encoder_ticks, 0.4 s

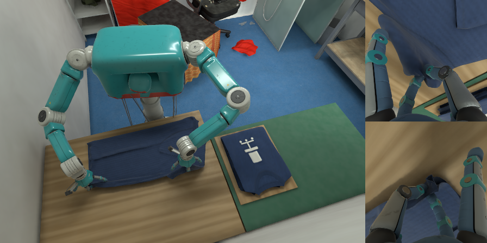R joints 43 41 -41 81 -126 84 21, 534 -293 60, 15 2 -99, -96 -24 -15, 0, tips 0 -7 123, 81 0 120, 0 7 123, -76 0 121. L joints 80 48 -92 96 -96 67 -103, 480 198 113, 7 1 -100, -98 -21 -7, 0, tips 0 3 122, 75 0 122, 0 -9 123, -75 0 122. Torso joints 493. Base. Camera 812 156 1132, -50 3 -86, 6 100 0
2543,2515,1576,2970,613,3009,2287,0,0,-7,123,81,0,120,0,7,123,-76,0,121,2956,2596,1004,3135,950,2809,879,0,0,3,122,75,0,122,0,-9,123,-75,0,122,493,0,0,2048

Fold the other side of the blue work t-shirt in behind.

2497,2555,1594,3069,592,2983,2325,0,0,25,95,84,0,117,0,-32,80,-76,0,121,2980,2639,999,3288,888,2828,1014,0,0,-27,94,75,0,122,0,32,80,-75,0,122,493,0,0,2048
